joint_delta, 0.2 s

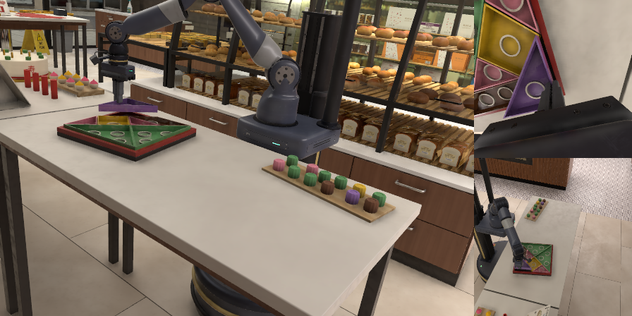R joints 48 52 64 0 65 -59, 430 -418 900, 0 0 -100, 19 -98 -1, 2. Torso joints 491. Base. Camera 1285 745 1269, -75 -55 -36, -62 78 11

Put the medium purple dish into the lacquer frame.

R503503499503499491498 B500500500
